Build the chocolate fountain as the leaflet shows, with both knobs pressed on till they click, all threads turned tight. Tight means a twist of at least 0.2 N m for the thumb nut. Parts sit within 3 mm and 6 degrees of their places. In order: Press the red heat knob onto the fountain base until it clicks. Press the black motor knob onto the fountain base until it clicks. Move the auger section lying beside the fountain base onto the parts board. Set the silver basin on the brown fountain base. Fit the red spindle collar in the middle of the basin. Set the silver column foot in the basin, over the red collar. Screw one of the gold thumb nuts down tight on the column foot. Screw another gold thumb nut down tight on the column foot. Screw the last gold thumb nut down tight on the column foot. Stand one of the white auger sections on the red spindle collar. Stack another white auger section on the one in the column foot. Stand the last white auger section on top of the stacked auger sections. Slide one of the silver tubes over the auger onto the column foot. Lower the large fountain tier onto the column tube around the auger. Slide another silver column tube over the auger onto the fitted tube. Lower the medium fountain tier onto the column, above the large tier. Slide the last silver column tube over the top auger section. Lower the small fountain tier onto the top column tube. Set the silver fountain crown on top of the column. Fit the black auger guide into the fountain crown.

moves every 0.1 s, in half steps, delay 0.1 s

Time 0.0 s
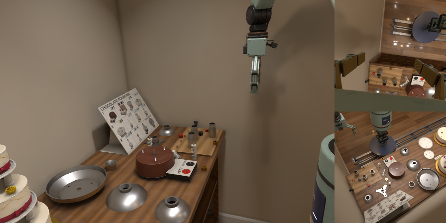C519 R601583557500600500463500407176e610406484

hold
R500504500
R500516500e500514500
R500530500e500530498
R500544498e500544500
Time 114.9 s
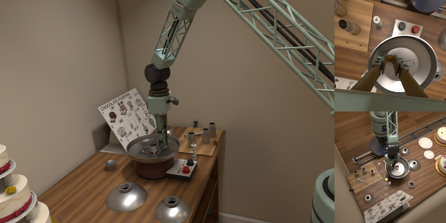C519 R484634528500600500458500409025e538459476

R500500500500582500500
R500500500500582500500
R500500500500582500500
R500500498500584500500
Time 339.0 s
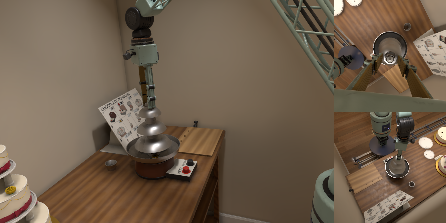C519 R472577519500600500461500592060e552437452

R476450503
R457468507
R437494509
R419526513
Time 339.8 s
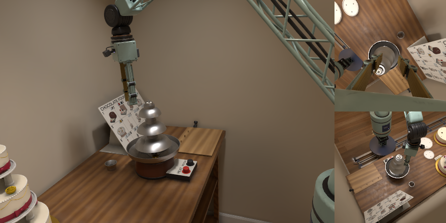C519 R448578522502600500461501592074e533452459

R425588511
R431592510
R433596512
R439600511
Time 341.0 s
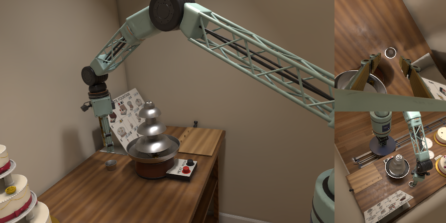C519 R417635527502600500461501592074e502493471

R500540500
R500528500
R500518500
R500512500
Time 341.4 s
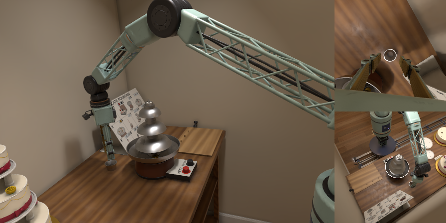C519 R417642527501600500461500592074e501496472

hold
R500502500
hold
hold
R500514500
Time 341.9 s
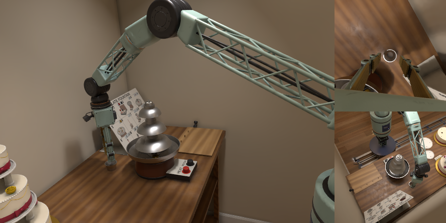C519 R417643527501600500461500592074e501496472

R500530500500498500500
R500540500
R500538500
R500530500500500502500
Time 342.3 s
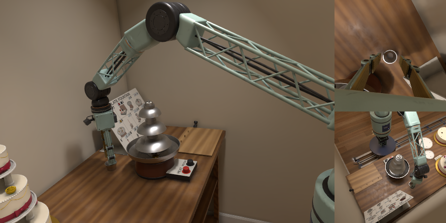C519 R417649527501600500460500592074e499501473

R500524500
hold
R500504500
hold
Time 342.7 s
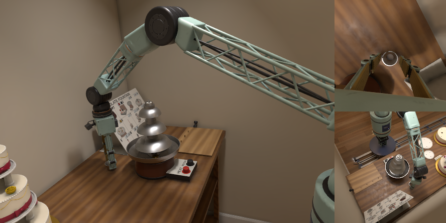C519 R417653527500600500460500592074e499502474

R500500500500500500472
hold
hold
hold
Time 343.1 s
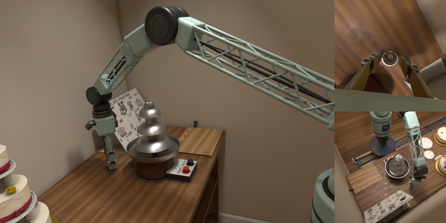C519 R417653527500600500460500592061e499502474

hold
hold
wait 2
R500484500
R502462500
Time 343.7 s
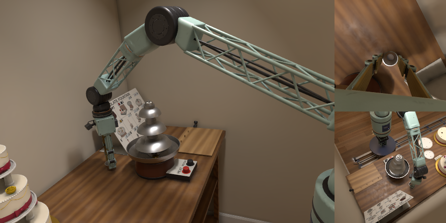C519 R417653527500600500460500592058e499501474

R508432498
R514414499
R524400497
R530396496
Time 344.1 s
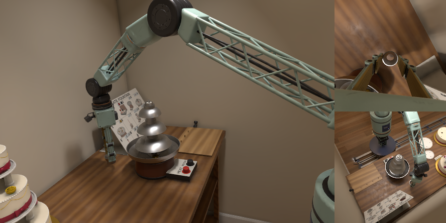C519 R419641527499600501460499592058e503493472

R538394494
R543394493
R548394494
R550396494
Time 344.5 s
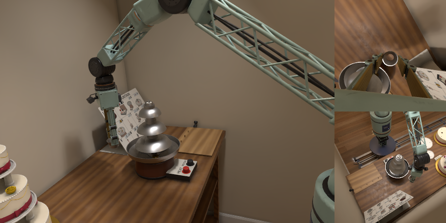C519 R427617525499600501460498592058e516473466

R552398493
R553400491
R555400491
R556402493
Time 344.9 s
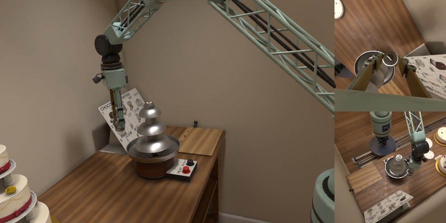C519 R438596524498600501460498592058e528458461

R560402492
R562402491
R563404491
R565408491
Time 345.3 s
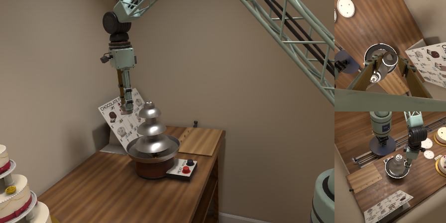C519 R449578522498600501460498592058e538448457

R567416490
R567424490
R560442492
R554464493
